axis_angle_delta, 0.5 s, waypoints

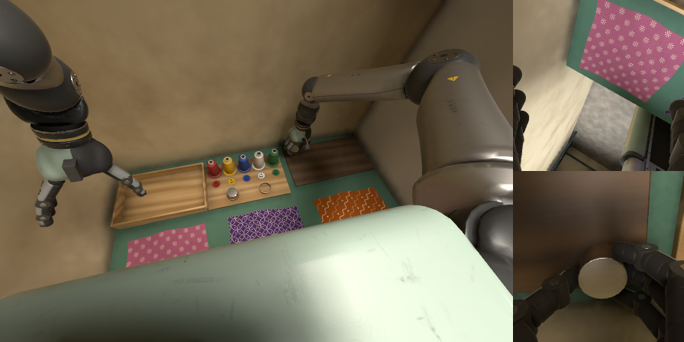R 569 -298 842, 0 1 -100, -1 100 1, 37, tips 0 -25 144, 23 20 145, 0 30 147, -23 20 145. L 314 288 1148, -31 29 -91, 25 -89 -37, 126, tips 0 76 145, 23 -74 147, 0 -74 147, -23 -74 147. Base. Head -12 60. Camera 118 -14 1494, 49 -10 -87, -21 -98 0

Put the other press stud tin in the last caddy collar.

right position: -0.3 0.1 2.5; gripper: 2.2; thumb: 0.0 1.1 -0.3; index: 0.0 -0.2 0.0; middle: 0.0 -1.5 -0.3; ring: 0.0 -0.1 0.0
left position: 0.0 0.0 0.0
